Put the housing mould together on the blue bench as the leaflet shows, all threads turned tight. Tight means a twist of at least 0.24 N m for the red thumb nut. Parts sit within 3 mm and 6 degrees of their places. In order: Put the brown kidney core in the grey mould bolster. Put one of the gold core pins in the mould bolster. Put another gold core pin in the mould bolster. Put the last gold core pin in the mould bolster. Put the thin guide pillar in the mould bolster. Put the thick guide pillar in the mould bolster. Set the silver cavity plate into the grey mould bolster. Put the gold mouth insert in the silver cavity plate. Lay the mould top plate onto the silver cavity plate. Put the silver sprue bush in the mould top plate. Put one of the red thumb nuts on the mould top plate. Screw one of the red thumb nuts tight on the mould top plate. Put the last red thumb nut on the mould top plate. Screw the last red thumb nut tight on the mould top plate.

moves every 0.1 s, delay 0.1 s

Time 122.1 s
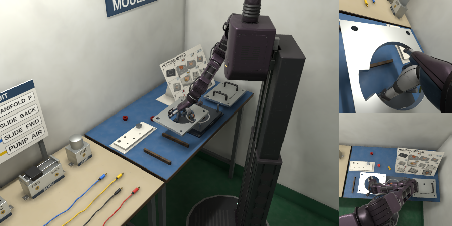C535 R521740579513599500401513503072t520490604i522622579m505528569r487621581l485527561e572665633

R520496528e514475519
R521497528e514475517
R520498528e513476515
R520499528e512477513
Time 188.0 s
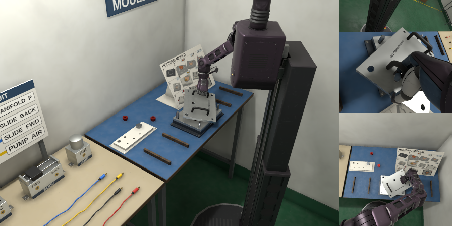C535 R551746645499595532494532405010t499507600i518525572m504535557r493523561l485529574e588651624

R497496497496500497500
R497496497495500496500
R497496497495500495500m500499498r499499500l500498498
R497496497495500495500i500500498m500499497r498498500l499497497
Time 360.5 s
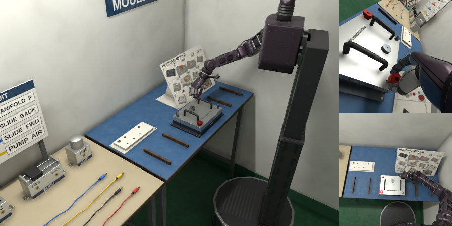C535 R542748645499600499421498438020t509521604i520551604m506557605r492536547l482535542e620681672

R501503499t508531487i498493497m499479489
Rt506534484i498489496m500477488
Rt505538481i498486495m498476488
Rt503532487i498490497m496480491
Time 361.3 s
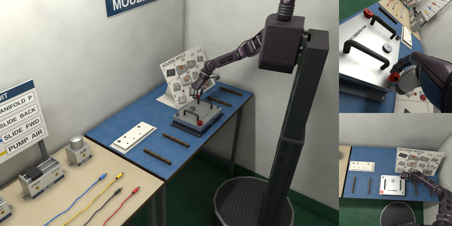C535 R542748645499600499421499438020t514521604i520552604m506557605r492536547l482535542e620682672

R500502499
R500503499499504500500
R500504499500510500500
R500503498500521500500
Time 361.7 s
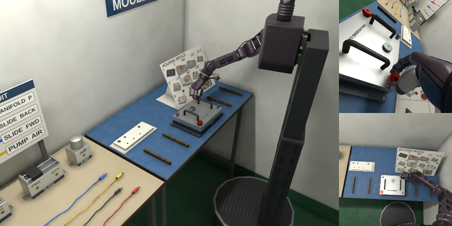C535 R542750646499600499418498443020t514522604i520552604m506557605r492536547l482535542e621683671

R499501497500531500500
R499500497500537500500t502532486i498490497m498479490
R499500498501539500500t503536483i498488496m498477489
R499500499501540501500t504539480i498486495m500475487
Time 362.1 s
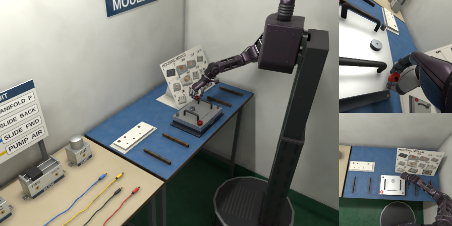C535 R541750645499600499401499487019t513523604i519552605m502557605r492536547l482535542e628691663

R498500500501540501500i498485494m502474486
R498501500501540500500
R499500500501539500500i497486494m499474486
R500500500501532500500
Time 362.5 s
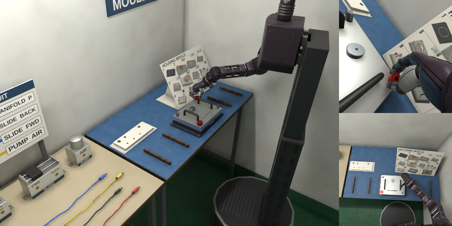C535 R541750645498600500409498541019t512522604i520551604m506557605r492536547l482535542e630701644

R500501500501523500500
R501500500501512499500
hold
R501500500500501500500
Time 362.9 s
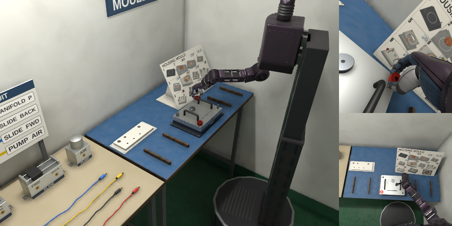C535 R540750645499600501420498560019t512523604i520551604m506557605r492536547l482535542e628703637

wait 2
Rt504530487i498490496m499480490
Rt501511497i499496499m500492498
Rt500499500i500501500m500501500
Rt500497500i500503500m499503500
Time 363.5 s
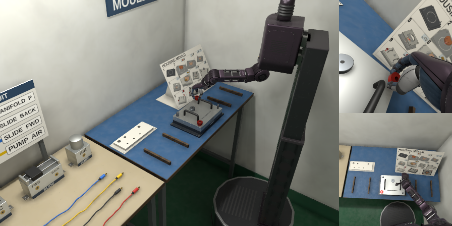C535 R540750645498600501420498560022t512521604i520553605m506559606r492536547l482535542e628703637

R501501499t500495500i500505500m500504500
Rt500488500i500514500m500512499r500499503l500499503
Rt500490500i500515500m500510499
Rt501494500i500510500m500504499r500498506l500498505
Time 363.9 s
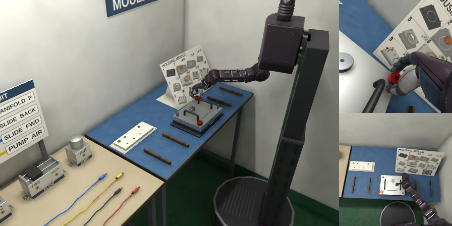C535 R541750646498600501420498560043t512511604i520566605m506569605r492535549l482534545e628703637

Rt501499500i500502500m500499500r500499503l500499502
Rl500500501
R500499499t500501500r500500502l501500501
R500496499
R500492500501499500500l500500501
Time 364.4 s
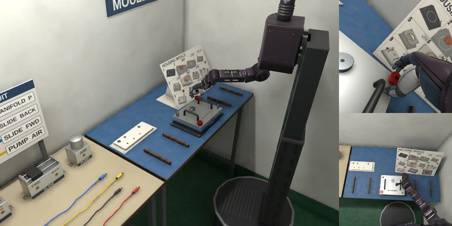C535 R541750646498600501420498560044t513511604i520568605m506568605r492534553l482533547e628703637

R500489501501496501500r500500502l500500501
R501488503502491504500l500500501
R503491507503484507500l500500501
R504494510504477510500l500500501
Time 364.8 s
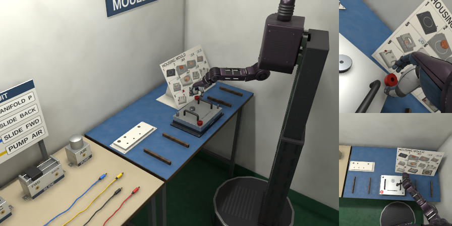C535 R541746647494600503415494552044t513511604i520568605m506568605r492534555l482533549e632701642

R505497512504475511500
R504499512504475511500
R503500509503480509500
R502499506502487506500
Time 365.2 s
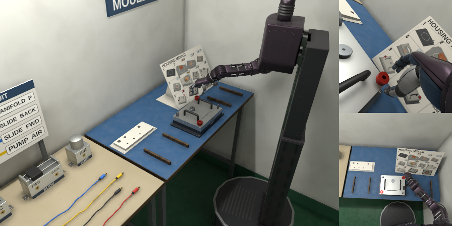C535 R542745652479598505405478520044t513511604i520568605m506568605r492534555l482533549e640695656

R501499502501493503500
R500500500
hold
hold
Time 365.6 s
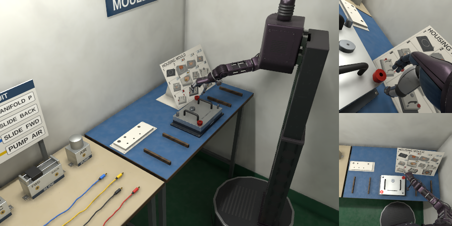C535 R542745653475597504404474512044t513511604i520568605m506568605r492534555l482533549e641694659

hold
Rt513507501i501509500m500503501r500500501
Rt536525495i501525496m500517502r500500514l501498504
Rt545544481i502543484m499536497r497522541l498505524
Rt531556467i502540479m498550485r494566539l489535537
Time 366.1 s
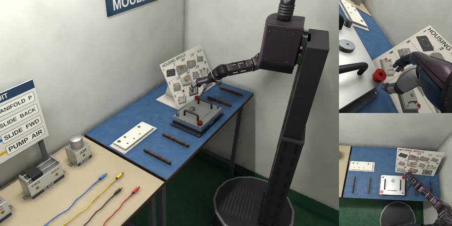C535 R542745653475597503404475512045t538524604i521585604m506579607r492533564l483532552e641694659

Rt501555462i501523485m498538484r493582513l481564521
Rt488536474i500508493m499520487r497563489l486563498
Rt490515490i500505495m500508493l495530491
Rt495501501i497495505m500498501r500508493l500509493
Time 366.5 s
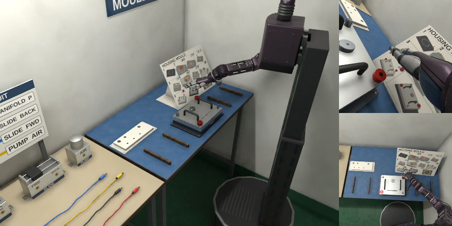C535 R542745653475597503404475512023t552584564i522616586m504623591r485615589l465595579e641694659

Rt497489508i492469520m499467515r501484510l501495503
Rt490477510i492441523m500426504r503441511l506470510
Rt481467506i496434512m501422473r506420483l513441495
Rt473465496i499456502m502449458r505438460l514444471
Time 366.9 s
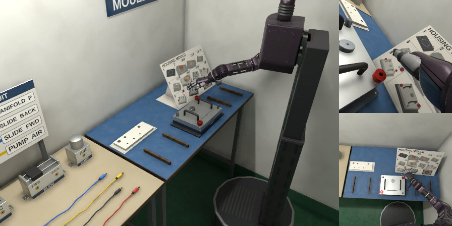C535 R542745653475597503404475512000t543570574i514576607m504569603r487577601l470577586e641694659

Rt480475494i501477497r503474460l505468466
Rt487485495i500492498r501496481l504493477
Rt496495497m500499497r500500493l503500492
R499501499t498498498i500497499l501500496
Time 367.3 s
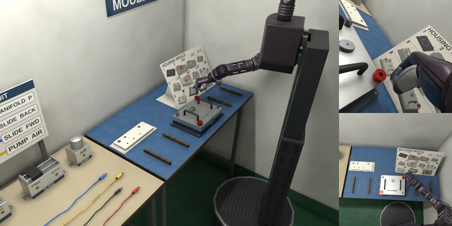C535 R542745653475597503404474512000t520539569i514543605m505537563r492533557l480532552e641694659

R499506499t499499499m500500499
R499511499
R499513499499500500500t499499500
R501512498t499500500i500501500
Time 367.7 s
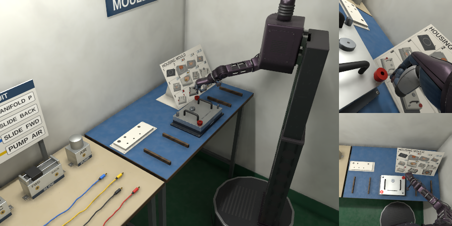C535 R542748653475597503404475512000t519537567i514540604m505537562r491534555l481532550e640694658

R507509493
R512505486
R508501478i500501500
R500501472
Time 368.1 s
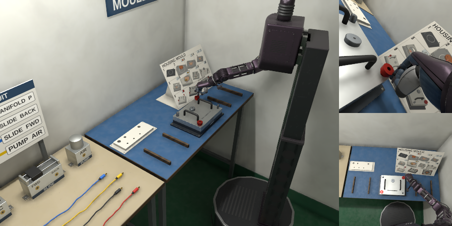C535 R545751651475597503404475512000t518537567i515539604m505537562r491534555l481532550e643696654

R488500472
R481500482i499506502
R481499497i499507502
R487500510i500502501
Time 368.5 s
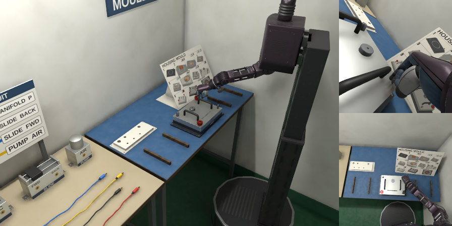C535 R541751642475597503404475512000t518537567i515539604m505537562r491534555l481532550e638699649

R495500520i500502501
R501499525
R508500525501500500500i500499500
R514500517i500496499
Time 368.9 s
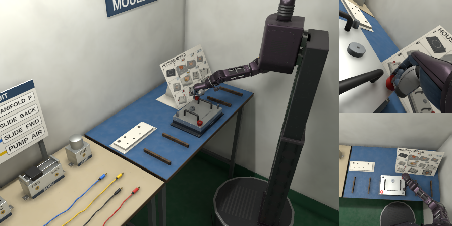C535 R539751649475597503404474512000t518537567i514546606m505537562r491534555l481532550e637696655

R518500501i500496499
R516499488i500496499
R508500477
R500500472
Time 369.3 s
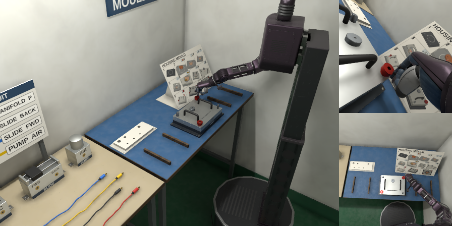C535 R545751651474597503404474512000t518537567i514543605m505537562r491534555l481532550e642696655

R489500469i500499500
R480499481
R481500497i499503501
R487501511
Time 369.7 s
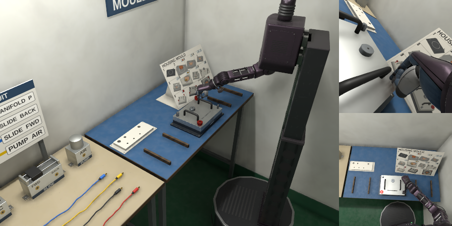C535 R541751641474597503404474512000t518537567i515538604m505537562r491534555l481532550e638699648

R495500521
R501499525
R508500523i500501501
R514500516
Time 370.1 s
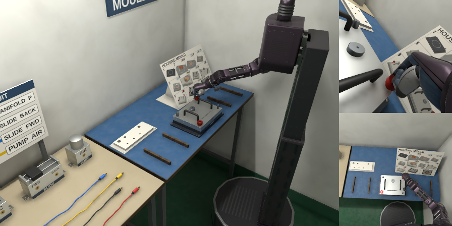C535 R539751649474597503404474512000t518537567i514543605m505537562r491534555l481532550e637696654

R517500502i501497499
R516499488
R509499477i500498500e510505488
R500500471e502507484
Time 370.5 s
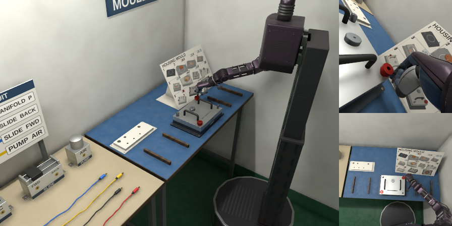C535 R546751651475597503404475512000t518537567i514541605m505537562r491534555l481532550e643696653

R488499471e491508484
R480499481i499504501e484507489
R481500497i499505502e484502499
R487501511i500502501
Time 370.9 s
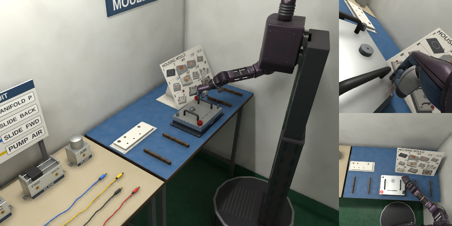C535 R541751641474597503404474512000t518537567i515538604m505537562r491534555l481532550e638699649

R495500521
R501499525
R508500524
R514500516i500496499
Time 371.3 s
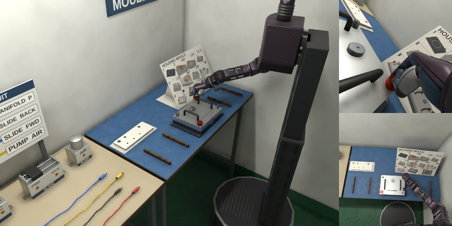C535 R539751649474597503404474512000t518537567i514545606m505537562r491534555l481532550e637696655

R518500501i500496499
R517499488i500496499
R509500478
R500500471
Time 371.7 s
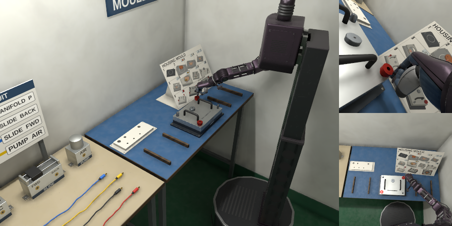C535 R546751651475597503404474512000t518537567i514541605m505537562r491534555l481532550e643696654

R488500470
R481499482i499503501
R481500498i499503501
R488501510
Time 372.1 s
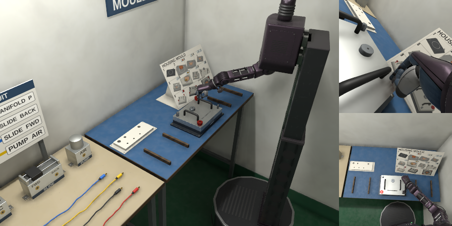C535 R541751642474597503404474512000t518537567i515538604m505537562r491534555l481532550e638699649

R495500520
R501499525
R509500525i500499500
R514500517i501495498
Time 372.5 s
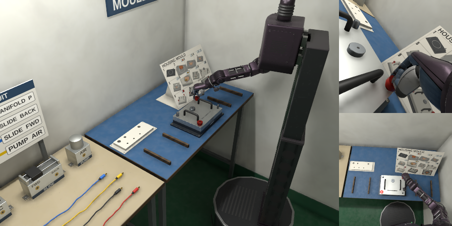C535 R539751649474597503404474512000t518537567i514545606m505537562r491534555l481532550e637696654

R517500502i501494498
R516499488i501496499
R509499477i500501500
R500500472
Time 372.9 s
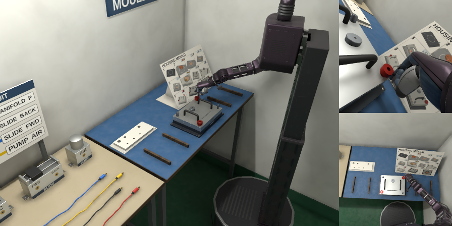C535 R546751650475597503404474512000t518537567i515538604m505537562r491534555l481532550e643697653

R488500474i500501501
R481500483i500502501
R482500498i499502501
R487500510i499503501
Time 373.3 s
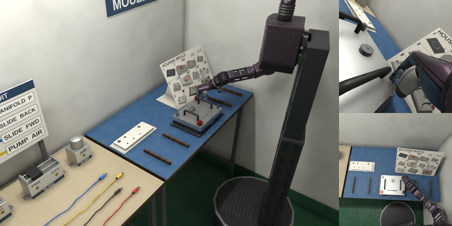C535 R541751642474597503404474512000t518537567i515538604m505537562r491534555l481532550e638699648

R495499520
R501500525
R508500523
R512500517
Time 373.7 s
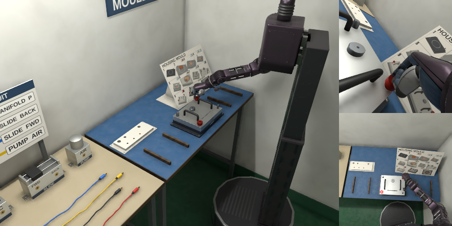C535 R539751649474597503404474512000t518537567i514544606m505537562r491534555l481532550e637696654

R510500508i501496499
hold
R500499498
hold
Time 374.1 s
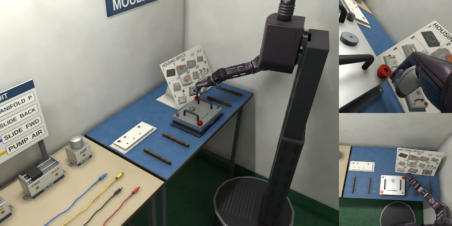C535 R542751653474597503404474512000t518537567i515540605m505537562r491534555l481532550e639696656

R501500499
R507500493
R512500486
R509500478
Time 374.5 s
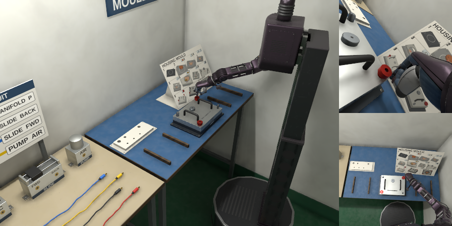C535 R544751652475597503404474512000t518537567i515541605m505537562r491534555l481532550e642696654

R500500471e502508484
R489500468e491508484
R480499479i499503501e484506489
R481500497i499503501e484501499
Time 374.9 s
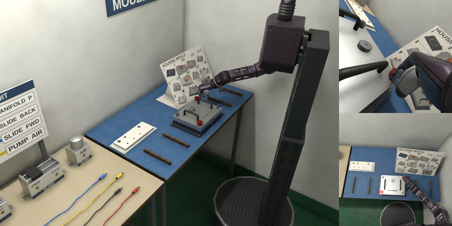C535 R543751642474597503404474512000t518537567i515539604m505537562r491534555l481532550e640699648

R487501511e488498508
R496500522e494494515
R501499525e499492518
R509500524e506491517
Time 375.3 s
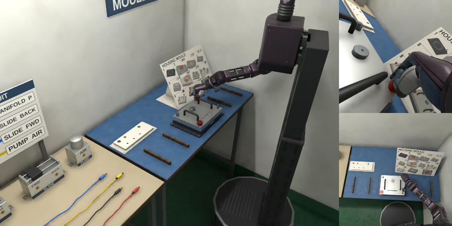C535 R538751646474597502404474511000t518537567i514545606m505537562r491534555l481532550e637697653

R513499517i501494498e510493513
R510495508i501493498e509495509
R504489501i501497499
R500485498
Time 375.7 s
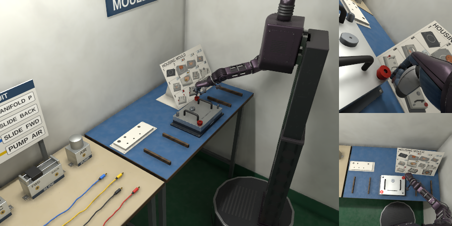C535 R542749653474597503404474512000t518537567i515540604m505537562r491534555l481532550e640695657

R499485499i500501500
R499490500i499501500
R500496500
hold
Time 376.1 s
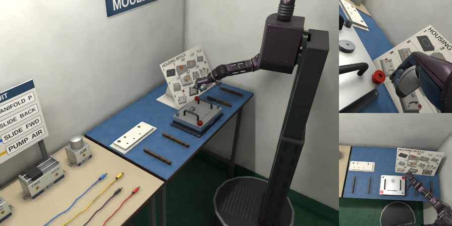C535 R542745653474597503404474512000t518537567i515538604m505537562r491534555l481532550e640694659

hold
Ri500501500
Rt500501506i499508502m500500503
Rt498494523i499521505m499503519
Rt496475536i500539503m499523536
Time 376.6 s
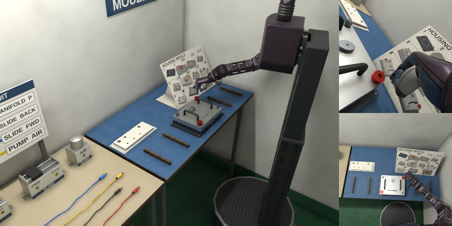C535 R542745653474597503404474512000t517537575i514544606m505536568r491534555l481532550e641694659

Rt496455529i502542499m500544537
Rt497460514i504528498m500547523l501501500
Rt499475501i503518496m501529506
Rt499490498i504510497m501515500
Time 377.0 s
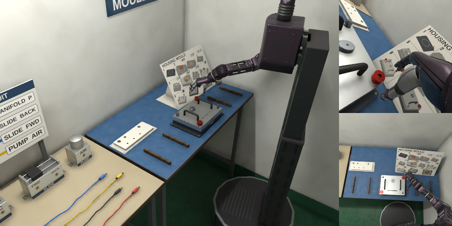C535 R542745653474597503404474512077t513493604i517584606m505583606r491534555l482533550e641694659

hold
Rt500505501i502497501m500495500
R500500499501497499500t500511501i501485501m500488500
R499499498501492499500t500514501i500485501m500488500
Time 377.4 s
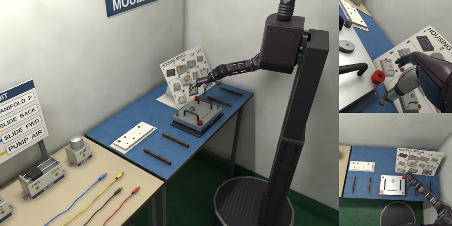C535 R542745653475597503404474511079t513493604i520587605m505585605r491534555l482533550e641694659

R498499497502485498500t500511500i500489500m500488500
R498499496502479496500t500510500i500490500m500488500
R498499496502476495500t500502500i500499500m500498500
R499499496502475495500t501516498i499492499m500493498r500500499l500500499
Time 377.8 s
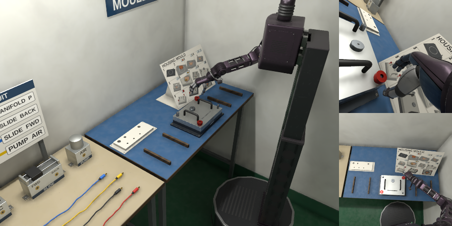C535 R542744651479598499404479484048t513508605i520569606m505569605r491534555l482533550e634685671

R499499495502475495500t500503500i500496500m500496500r501500500l500500501
R499499495503474495500t500504500i500496500r500500501l500500501
R499499496503475495500t500511498i500493499m500494499r500500499l501500500
R499499498503476495500t499500500i500500499m501500500r499500500e468471511
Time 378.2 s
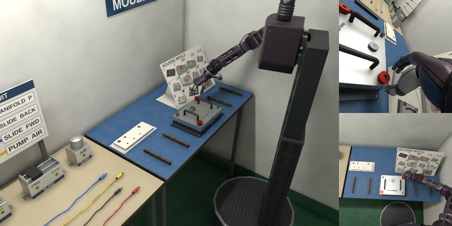C535 R541745649486599497414486451035t513516604i520564605m505564605r492534556l482533550e620670682

R499498498503475495500i500501500m500501500
R499497494502474495500r500500501
R499497493502474495500t500497500
R499498493502475496500
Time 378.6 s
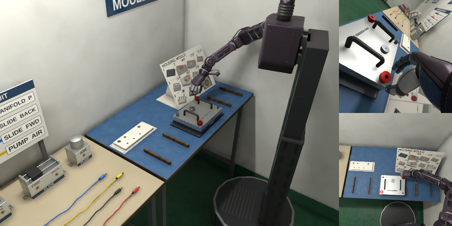C535 R541744649494600497436494424038t512514604i520565605m505565605r491533556l482533550e612667681

R499499494503476496500
R499500495503478496500
R499502496502484497500
R499504497501491498500
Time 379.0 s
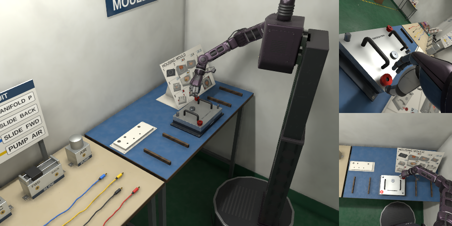C535 R541744647499600499461499408038t512514604i520565605m505565605r492533556l482533550e605668677

R500506498
R501506499
R501507499
R500507499
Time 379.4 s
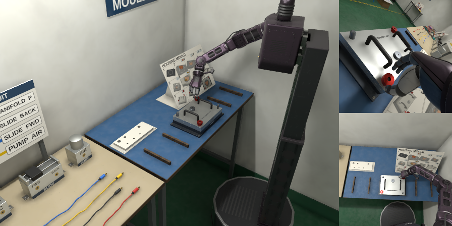C535 R541747647500600500464500407038t512514604i520565605m505565605r492533556l482533550e603670675

R500508499
R500508499
R501508499
R501506499
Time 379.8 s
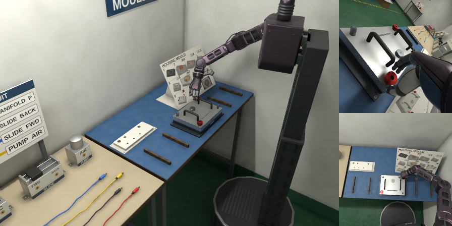C535 R541750647500600499464500407038t512514604i520565605m505565605r492533556l482533550e602672673

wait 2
R500500499
hold
Rt500504500i500497500m500497500
Rt500505500i500495500m500496500
R501499499t500505500i500495500m500496500
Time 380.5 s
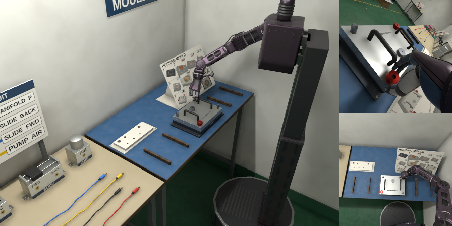C535 R541751647500600500464500407035t512515604i520563605m505563605r492533556l482533550e602672673

Rt500504500i500495500m500496500
Rt500504500i500495500m500496500
Rt500504500i500499500m500496500
Ri500498500m500499500
